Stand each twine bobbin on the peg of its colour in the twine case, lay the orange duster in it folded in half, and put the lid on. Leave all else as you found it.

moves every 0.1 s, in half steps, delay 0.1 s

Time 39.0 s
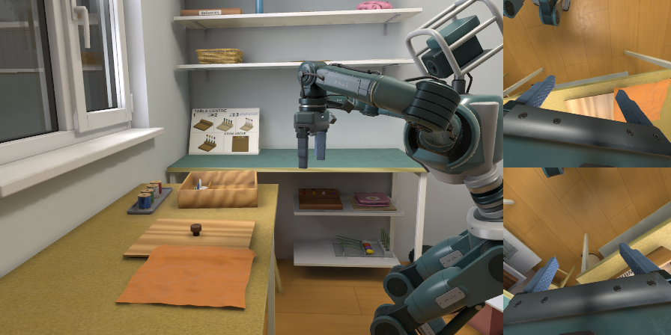C511 R551565623500600500450500413110e615519661 L536547503499600500450499413110e583509447

hold
B503501503
B510505512
B519510523
B529515534
B537519545
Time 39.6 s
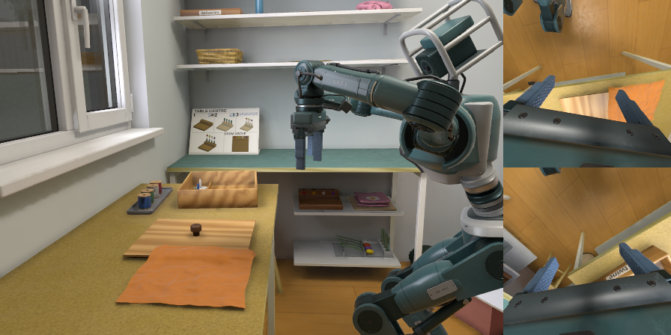C511 R542565618500600500455500411110e607519659 L532546497499600500454499411110e582509445

B545523554
B550526560
B554529566
B556531569
B559532572
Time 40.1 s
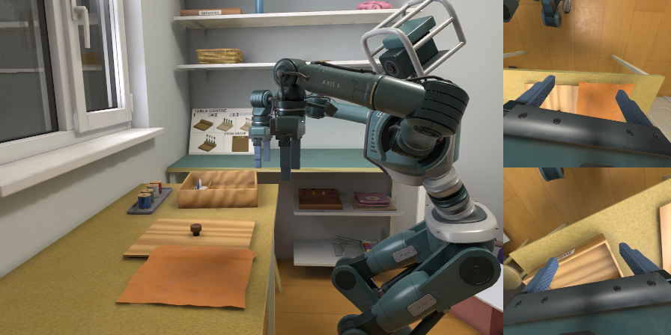C511 R501565590500600500476500403110e558519646 L519546470499600499476499403110e579510431

B557531570
B555530567
B551528562
B547526557
B541522550
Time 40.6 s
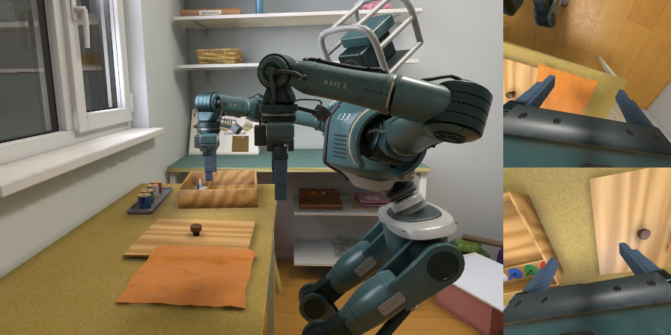C511 R460565543501600500503500400110e495519609 L510547433500600500503500400110e580510410

B533517541
B525512530
B515508518
B506503507
hold
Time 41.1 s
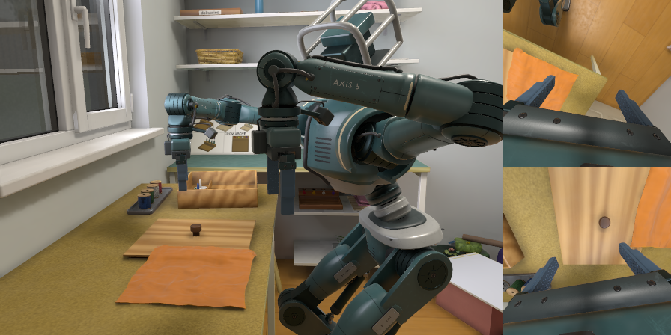C511 R449565523501600500513500401110e478519593 L510547418500600500513500401110e581510403

hold
hold
hold
hold
hold
E492502
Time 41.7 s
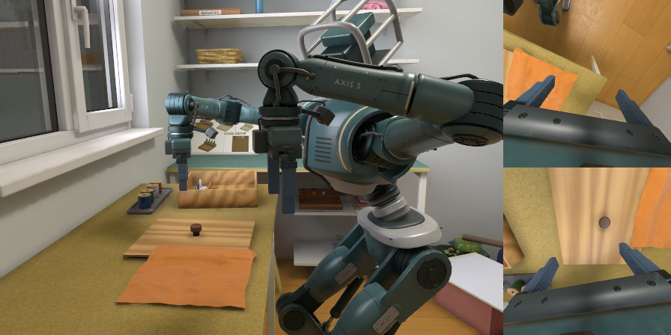C511 R450565524500600500513500401110e478519593 L510547419500600499513499401110e582509403

E471508
E439516
E406525
E379532
E366535
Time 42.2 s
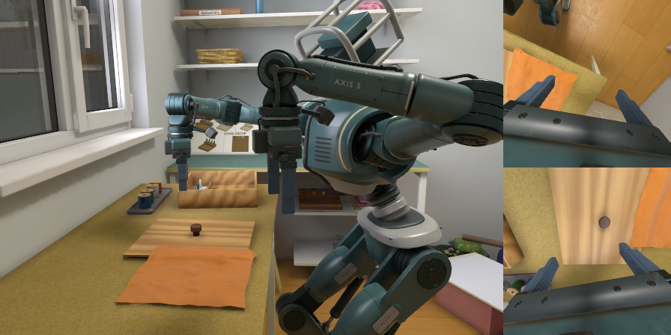C511 R449565524500600500513500401110e477519593 L510547419500600499513499401110e581509403

E367535
E383531
E410524
E446515
hold
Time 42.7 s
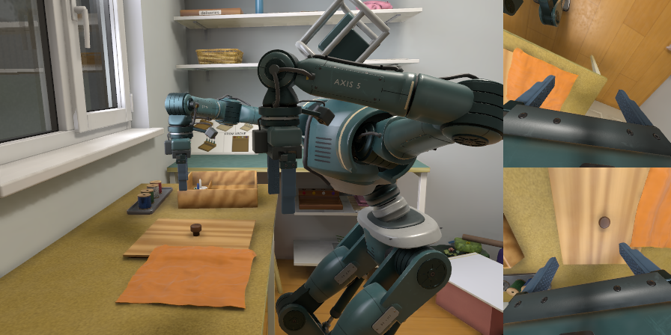C511 R449565524500600500513500401110e477519593 L510547419500600499513499401110e581509403

hold
hold
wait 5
L500502500
L502504498502500502500
L503506497
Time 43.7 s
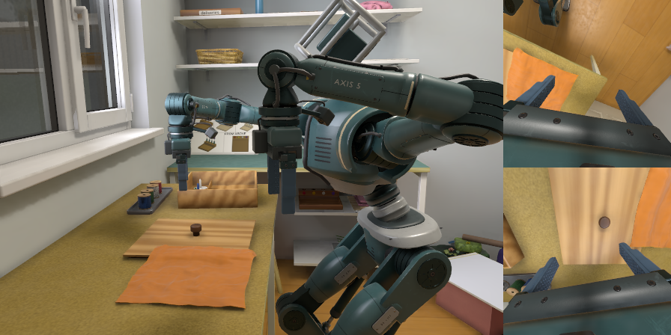C511 R449565524500600500513500401110e477519593 L510547419500600500513500401110e582511403

L503508497504502501500e504508499
L502508500504502501500e508504500
L503510497506502501500
L504514499507502503500
L502516500507502503500
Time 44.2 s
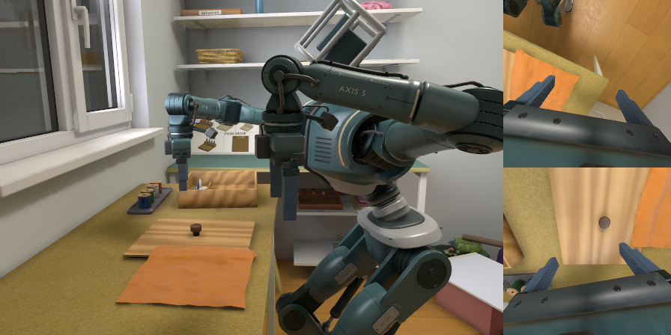C511 R449565524500600500513500401110e477519593 L511549418498600505512505401110e584514403

L500516502507504503500e503524495
L499518504509506502500e503532493
L495520507509508502500e499528494
L494520510509510504500e497530495
L490520512511510504500e495528495
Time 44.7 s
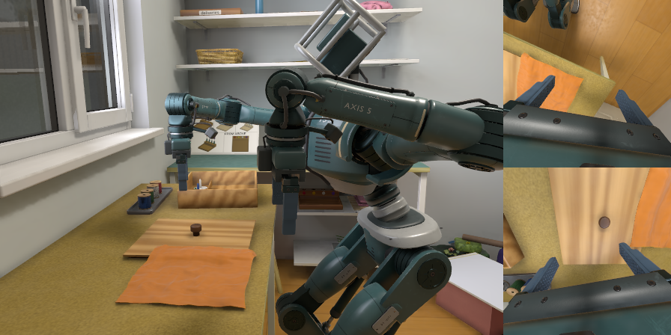C511 R449565524500600500513500401110e477519593 L511554419496599512507512401110e584520401

L489520515509512502500e490526494
L488520519509514502500e484528493
L484518522507516505500e482526494
L483518524507516505500e478522493
L481514527505518503500e474518496
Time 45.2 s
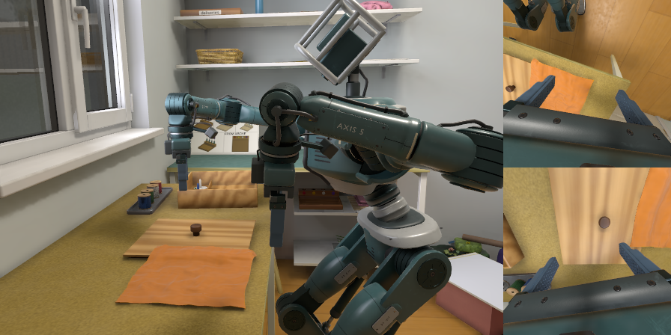C511 R449565524500600500513500401110e477519593 L508559424495598521494520402110e581527400

L479510527505520503500
L479510527503520503500
L479508527501520504500e469512497
Re502498500 L479504527498520502500e469500499
Re502498500 L481502525497522503500e469490499
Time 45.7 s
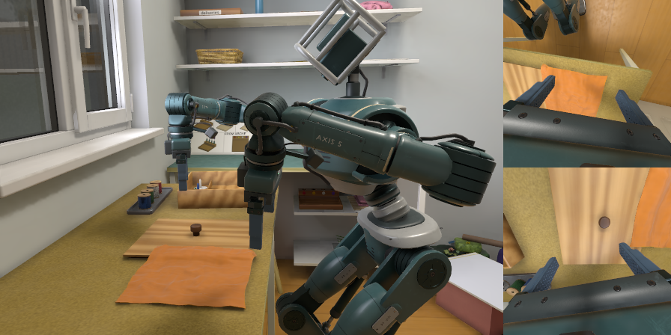C511 R449565524500600500513500401110e477519593 L502562431496597525476523406110e573532399

Re502500500 L481500523495520503500e471486500
L482498520495520503500e472488502
Re500502500 L483494516492520502500e474482502
L487494513492518502500e476480503
L488494509490516502500e480474504
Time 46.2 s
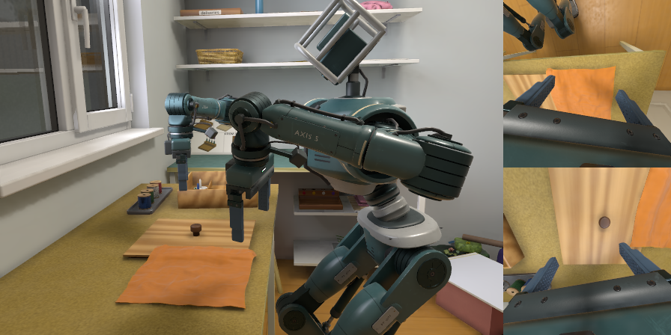C511 R449565524500600500513500401110e477519593 L497562437499598521457518411110e565528399

L491494506490514500500e484474504
L493492504490512500500e486476503
L494492499490510500500e489474505
L497492497490510500500e493472506
L497490495490508500500e497480503
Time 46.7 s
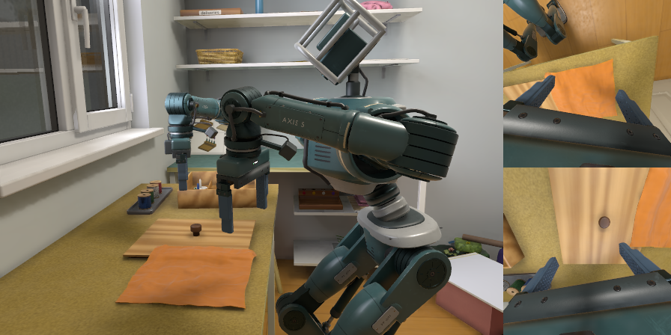C511 R449565524500600500513500401110e477519593 L495560438500599511446510416110e561521400

L497490495490506502500e495478505
L499492494492506500500e499478504
L501494494494504499500e501482504
L501494494494504499500
L499494494
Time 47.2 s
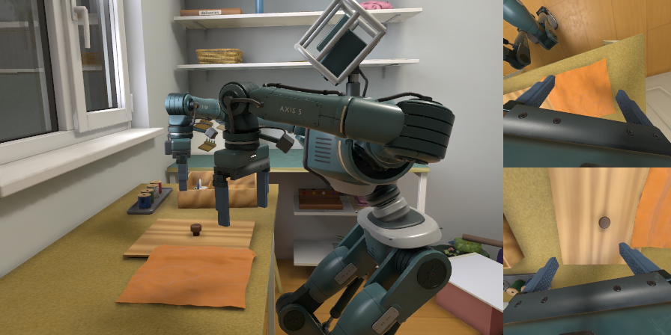C511 R449565524500600500513500401110e477520593 L494558437500600503441503419110e560515402

L499496496496502501500e502490502
L502498498e503486503
Le502494502
hold
L500500498
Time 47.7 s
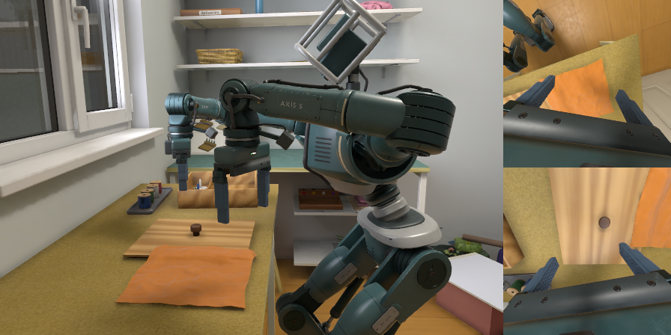C511 R449565524500600500513500401110e477519593 L494557436500600500440500420110e560513402

hold
L500500500
R492502510500504502460
R470508538502516508460
R451512564503526512460
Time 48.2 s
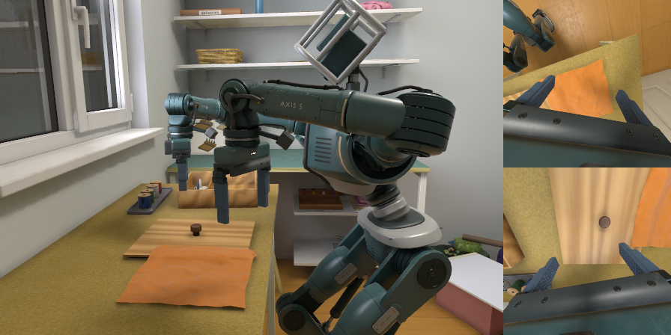C511 R449565525500600500512500401105e477519593 L494557436500600500440500420110e560513402

R441514577503532514466
R436516582505534515500
R435516584506534517500
R435516584504534518500
R439516583504532516500
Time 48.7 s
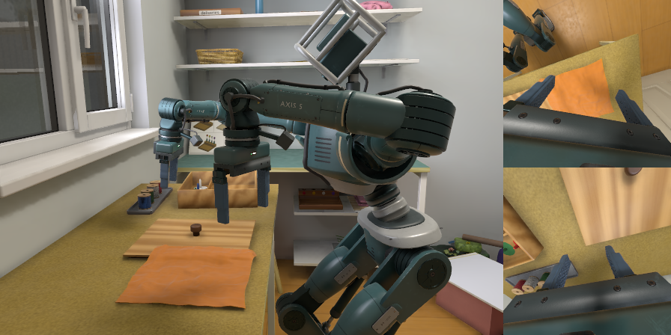C511 R433569545487599506482504402062e479520606 L494557436500600500440500420110e560513402

R439518583505532515500
R438520582505534515500
R438524582505534515500
R438528582504534518500
R443532576504530516500
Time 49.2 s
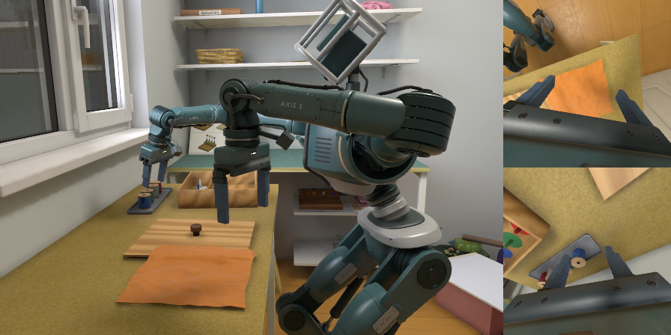C511 R416575568477596516452503412062e481523614 L494557436500600500440500420110e560513402

R451538566505524511500
R462534550504516507500
R481518525501506504500
hold
hold
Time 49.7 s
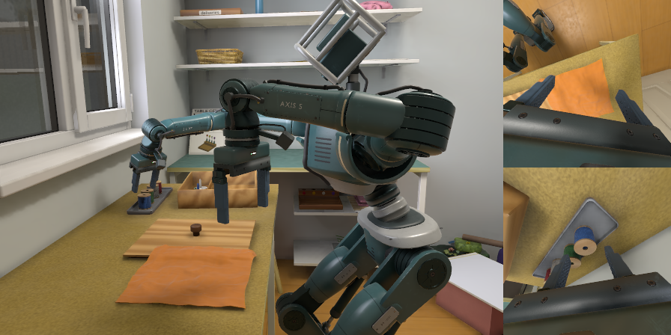C511 R405583584472593524436501423062e481528615 L494557436500600500440500420110e560513402

hold
hold
R500520502
R503540503
R503544505
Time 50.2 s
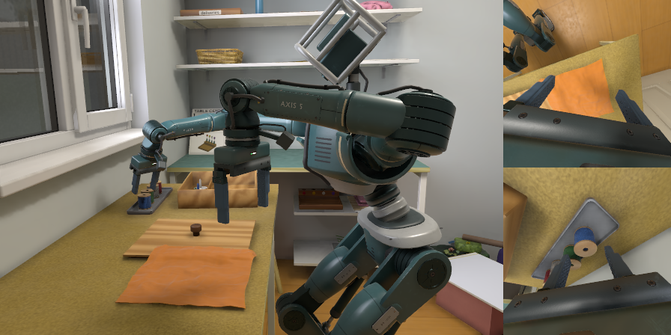C511 R405586584471593524436500423062e481528615 L494557436500600500440500420110e560513402

R503534503
R502518502
hold
R500500500
hold
R500500500500500500460
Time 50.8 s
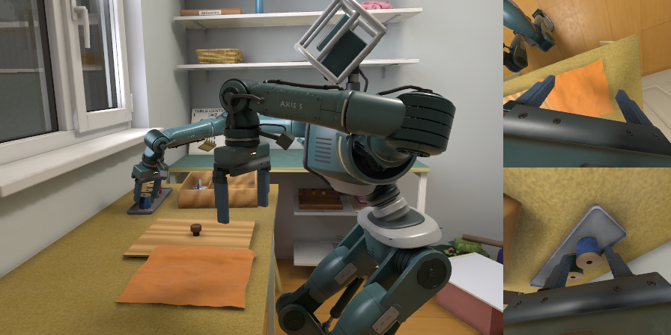C511 R406592585471593524436500423062e481532616 L494557436500600500440500420110e560513402

R500500500500500500460
R500500500500500500460
R500500500500500500460
R500500500500500500490
R500500500500500500490
R500494500500500500490
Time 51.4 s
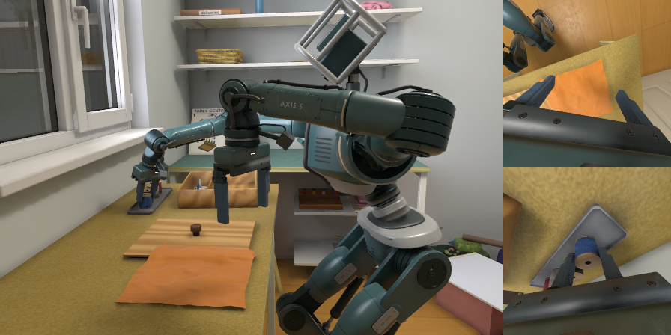C511 R406592585471593524436500423042e481532616 L494557436500600500440500420110e560513402

R500466500
R500434500
R505414505500492500500
R513414513500484500500
R531436536500476500500
